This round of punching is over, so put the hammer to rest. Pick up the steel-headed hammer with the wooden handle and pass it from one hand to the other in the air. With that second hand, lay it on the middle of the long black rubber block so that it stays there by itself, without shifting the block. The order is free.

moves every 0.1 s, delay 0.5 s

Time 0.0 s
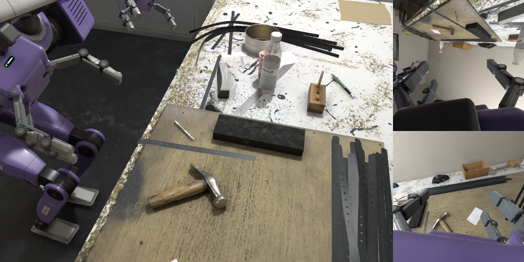C545 R466589350589538473460534415128e371631332 L471630499542532415577537552128e387620611

hold
R501508505498498502500 L503501495498503497500
R503521513495495506500 L507503489495507493500
R505534520492492510500 L511506483492512489500e531533500
R506543526490489512482 L513507478490516486500e541537497
R507548528489488514500e499504500 L514507475491517484500e547534493
R507549528489488514470e496497500 L514508474494518483480e550525489
R507549528489488514500e496491500 L513507475496519482500e551515486
R508551527489488515471 L512507476498519482466e551504483
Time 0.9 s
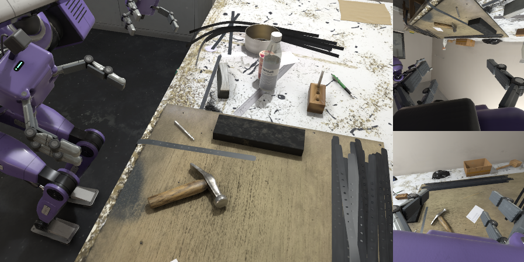C545 R467595354587542475462527412128e371632332 L473631495538525411583533544128e391625611

R510550524489487515500 L512507478502518483500e548488482
R510547522489487514500 L510506480505516483500e544468480
R509541517491489512483 L507505483506514485480e536454482
R507529510494492509500 L506503489506509489500e524458484
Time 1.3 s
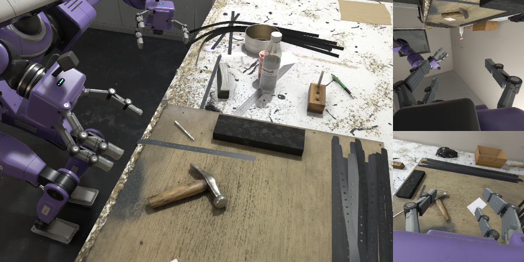C545 R470616366581556482475505403095e370633332 L480634484515507401598514516115e411639608

R505519506496494507500e496449516 L505501494506506491500
R505517505496494506500e502456518 L503502495506505492500
R507518505496495506500e507462518 L504502494506505493481
R509520505495494507500e515461522 L504502493509507490500
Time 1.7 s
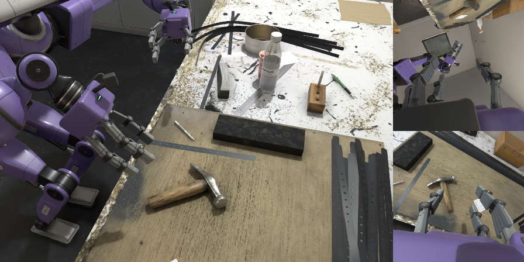C545 R475640377569571485497482402066e368614334 L484637474487511401598486485081e437629598

R511526505493492509500e524463525 L504502491513509486500e526518483
R513527503492491509500e529470525 L505501490516509485500
R513524500493492508500e528483518 L505502492518507485500
R511517499495493506500e523496509 L503499495517506486500
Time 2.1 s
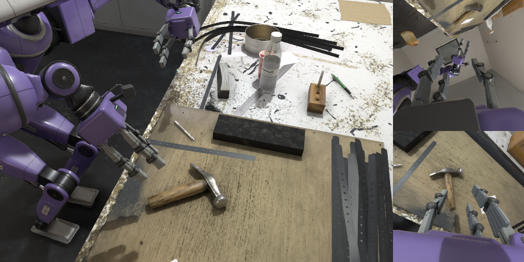C545 R477649380562577485507475403056e369592343 L486637471480521404594476475060e443625593

R508513499496494505500e518504502 L502498496515504488500
R506508499497496503500e511506499 L502500497513503490500
R504503499499499501500 L501500498511502492500
L500499500507501495500
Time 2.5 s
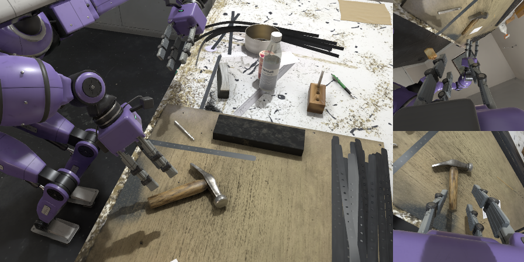C545 R482660381554582483521467408056e378580351 L488639468474544414584465458048e452630587

hold
hold
hold
R500500499500500501500
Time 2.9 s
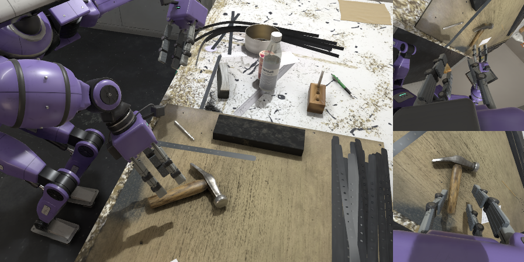C545 R485665381549585482530464412056e386579354 L489639466479566428574463444048e461627579

R502504498501501507500e510501503
R504509498502502514500e522502507
R505513499503502517500e528504509
R504515499504501517500e529507509
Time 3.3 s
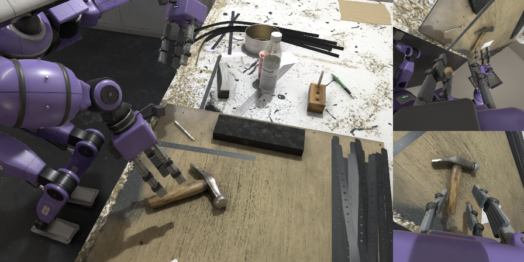C545 R485665381549585482529464412056e387580354 L489638466481569431573463442048e463627577

R503516499503501515500e527510508
R503517499502501513500e525509508
R502518500502501509500
R501516500501501506500
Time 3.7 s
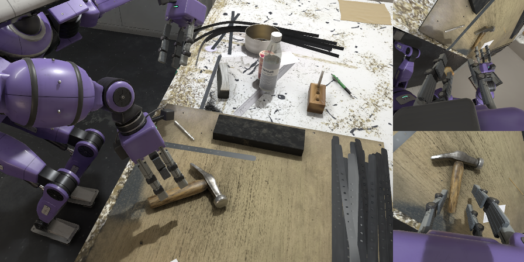C545 R486668380536592483532470410056e391580356 L489638466481569430573463443048e463627577

R500510500
R500503500
hold
R500500500500500500460
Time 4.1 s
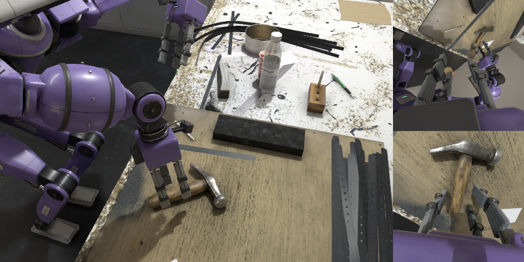C545 R488676380514598487536483408056e406584360 L489638466481569430573463443048e462626577

R500500500500500500460
R500500500500500500460
hold
R500500500500500500460
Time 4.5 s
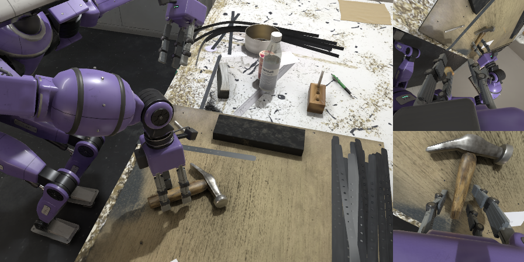C545 R488679380511599487536484408056e408585361 L489638466481569430573463443048e462626577

R500500500500500500461
hold
hold
hold
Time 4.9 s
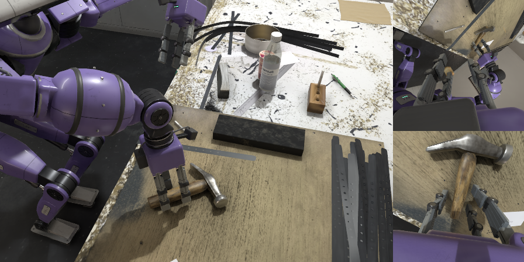C545 R488679380511599487536484408039e408585361 L489638466481569430573463443048e462626577

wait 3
R501494500499497495500e490503491 L503496492502502494500
R502486501498494489500e479505483 L506492484504505488500
R504475502496490483500e470502480 L507489477506507484500
R504467505495486481500 L508488475506508481500
R505466509495482482500 L509487475506508480500
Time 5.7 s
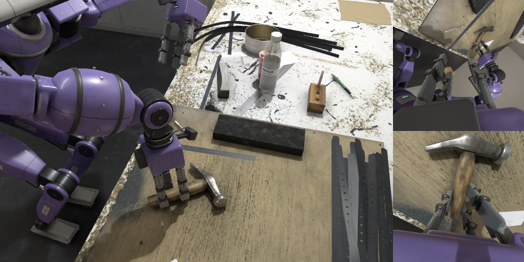C545 R488679380511599487535484408030e408585361 L489638466481569430573463443048e462626577

R507469510493480486500 L510490475507508479500
R509472513492478490500 L510492476507508479500
R510474515491477493500 L510493478507509479500
R510476517491476496500 L510495480507509479500
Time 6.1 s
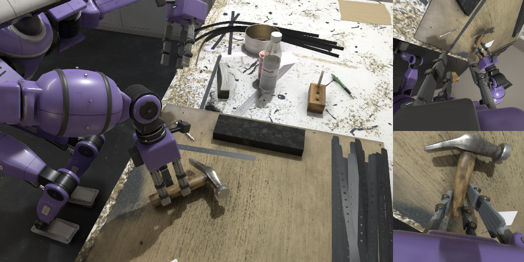C545 R488674380525595484541475412030e400586356 L492636460487575436562456436048e469626569

R510479518491476498500 L509498481506508479500
R511482519491477500500 L509501483506508480500
R511484519490479501500 L508504486506508481500
R510487518491481502500 L507506489505507483500
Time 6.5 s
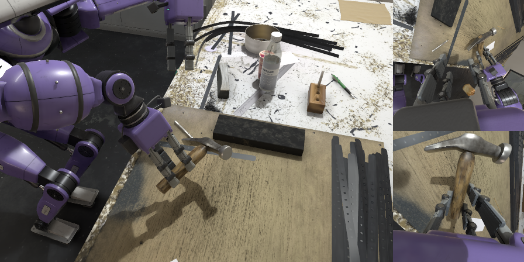C545 R491660384549586487559456432030e391586351 L496631449504583445538447424048e478622555

R509488517494483501500e511497508 L506506491504506486500
R508490515496487500500e508499505 L505506493504505488500
R507492512497490499500e506499504 L504506495503503491500
R504495507 L502504498501502495500
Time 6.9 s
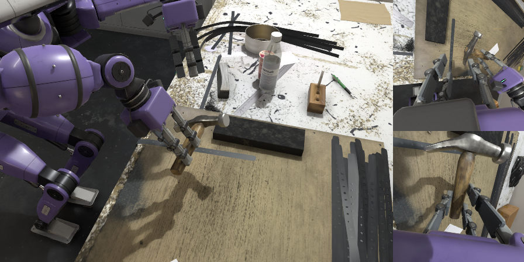C545 R496651392554584493578447466030e392583354 L500630440524584451510448415048e482619544

hold
R499499500502500499500
hold
L500501499
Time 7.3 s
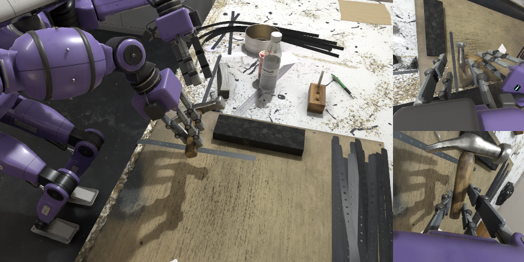C545 R501647400552585496585448497030e398580359 L504633436539580455489455411048e483619540

L505510495499500501500
L510519491
L511521489
L510518489499501500500
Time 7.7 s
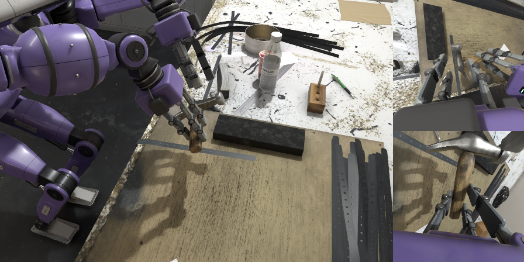C545 R501646402553585497585447500030e398580359 L504633436541579455486456411048e483619541

L507515491
L505512494
L503506497
L501501499
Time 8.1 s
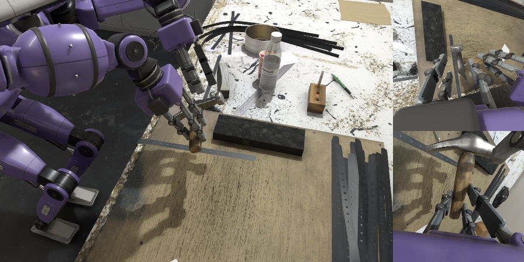C545 R501646402553585497585447500030e398580359 L506638433540579454487455411048e483622540

hold
L499499500500500500460
L500500500500500500460
L500500500500500500460
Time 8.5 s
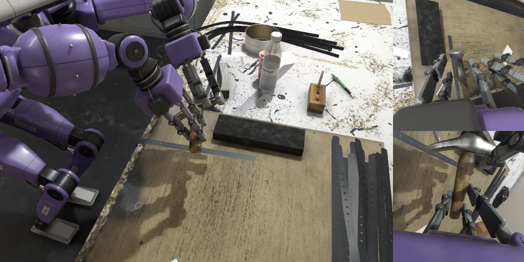C545 R501646402553585497585447500030e398580359 L510645429539579453486455412048e484626537

hold
L499499500500500500460
L499499500500500500469
hold
R500499500502500499500
